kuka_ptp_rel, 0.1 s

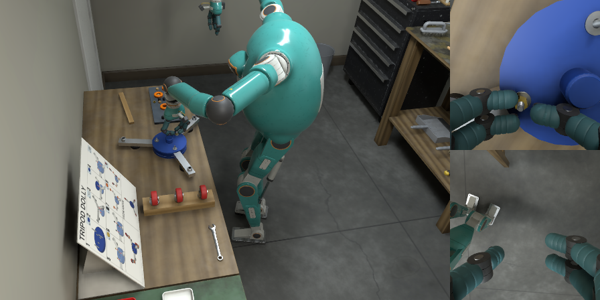R joints 70 97 -41 131 -69 96 -62, 307 -310 210, 0 0 -100, 47 -88 0, 40, tips 0 -29 145, 12 28 146, -12 28 146. L joints 64 83 -64 119 -93 78 97, 373 320 37, -2 -1 -100, 70 72 -2, 9, tips 0 13 129, 12 -14 131, -12 -12 130. Torso joints 483. Base. Camera 47 1694 1187, 6 -75 -66, -99 -13 5

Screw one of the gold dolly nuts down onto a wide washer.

R: GRIP(39.3)
L: GRIP(8.5)
